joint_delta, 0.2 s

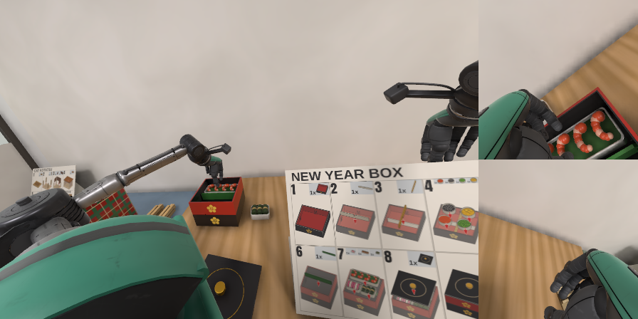R joints 119 -5 -93 49 81 -65 41, 657 135 237, 7 2 -100, 95 31 8, 18, tips 15 30 124, 20 63 125, 3 63 126, -13 63 122, -28 66 110. L joints 100 122 -83 113 68 -66 42, 338 632 124, 0 2 -100, -69 -72 -1, 18, tips 15 -24 124, 15 -70 126, 7 -43 73, -9 -40 64, -22 -39 59. Torso joints 188. Base. Head 57 17. Camera 141 79 449, 45 80 -39, 83 -54 -16

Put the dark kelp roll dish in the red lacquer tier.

R500500500500500500500499t500500500i500500500r500500500l500500500 L500484550516513445513514t500511500i500489500m500499501r499500502l500500501 E500500
